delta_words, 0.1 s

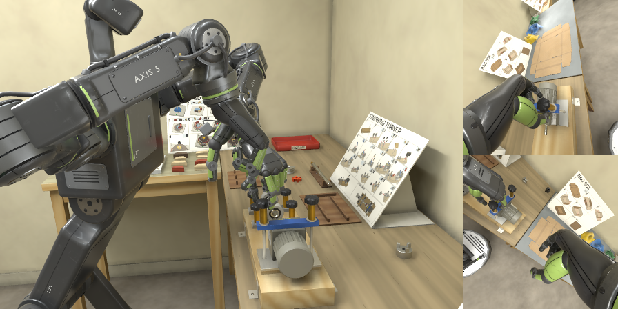R -14 238 637, -34 94 -4, 93 34 10, 26, tips 15 18 124, 15 75 126, 7 44 74, -10 40 66, -22 39 60. L 54 375 848, 1 100 0, -56 0 83, 23, tips 15 -20 124, 15 -73 125, 6 -43 74, -10 -40 66, -22 -39 59. Base. Camera 1407, -1 29 96, 100 5 0

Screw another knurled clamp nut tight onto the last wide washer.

R right 0t500500500i500500500m500500500r500500500l500500500 L right 0 tipaway 0 close 2t500497500i500505500m500499500r500500500l500500500 B500500500
